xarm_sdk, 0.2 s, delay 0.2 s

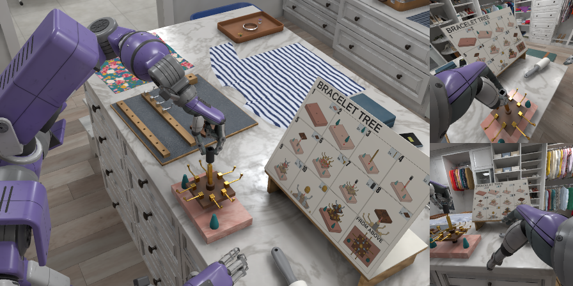R 474 -220 1041, 20 74 -64, 91 11 41, 96, tips 15 -12 123, 21 106 124, 4 106 125, -13 107 122. L 508 75 1118, -6 -37 -93, -99 15 0, 7, tips 15 -32 124, 15 -63 125, 6 -45 62, -10 -43 55. Base. Camera 388 -826 1904, 11 76 -64, 99 -15 0
right.set_servo_cartesian([473.9, -220.0, 1041.3, 147.5, -40.8, 119.6])
right.set_gripper_position(850)
right.move_thumb(15.0, -12.1, 123.1)
right.move_index(21.1, 105.7, 124.2)
right.move_middle(4.0, 106.4, 125.3)
right.move_ring(-12.5, 106.7, 121.6)
left.set_servo_cartesian([508.1, 74.8, 1118.3, 179.7, -22.0, -98.3])
left.set_gripper_position(62)
left.move_thumb(15.2, -32.1, 124.1)
left.move_index(15.2, -62.9, 124.9)
left.move_middle(6.4, -45.4, 62.3)
left.move_ring(-9.8, -43.0, 55.5)
base.move(0.0, 0.0, 0.0)

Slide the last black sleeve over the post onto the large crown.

right.set_servo_cartesian([473.7, -220.2, 1041.4, 147.5, -40.8, 119.6])
right.move_thumb(14.9, -12.0, 123.1)
right.move_index(21.1, 105.6, 124.3)
right.move_middle(3.9, 106.3, 125.3)
right.move_ring(-12.6, 106.7, 121.6)
left.set_servo_cartesian([507.5, 75.7, 1111.9, 179.7, -22.0, -99.3])
left.set_gripper_position(0)
left.move_thumb(17.1, -51.6, 117.2)
left.move_index(18.3, -44.5, 118.1)
left.move_middle(6.4, -45.0, 62.7)
left.move_ring(-9.8, -43.0, 55.4)
base.move(0.0, -0.1, 0.0)
